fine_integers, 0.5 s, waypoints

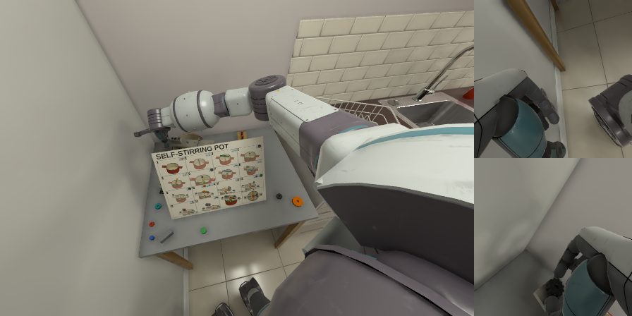R 848 -103 890, 3 0 -100, 98 -18 3, 19, tips 24 31 134, 26 85 135, 9 54 92. L 79 221 561, -45 -1 -89, -89 0 45, 30, tips 21 -33 153, 30 -83 154, 6 -83 155. Base. Head -36 51. Camera 105 -45 1532, 51 -37 -78, -59 -81 0
84777,-10291,89030,24039,19980,408,1859,2391,3055,13354,2560,8522,13539,879,5387,9216,7922,22141,56118,19649,-19548,-4587,2960,2097,-3314,15294,2963,-8292,15436,597,-8335,15486,0,0,0,-6285,8908

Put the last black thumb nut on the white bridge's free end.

73182,-15799,102607,20103,24000,444,1847,2415,3016,13340,2557,8501,13534,880,5389,9276,7908,22137,56113,19650,-19550,-4585,2979,2096,-3293,15296,2963,-8358,15456,600,-8311,15526,-3,-6,2,-6277,8909
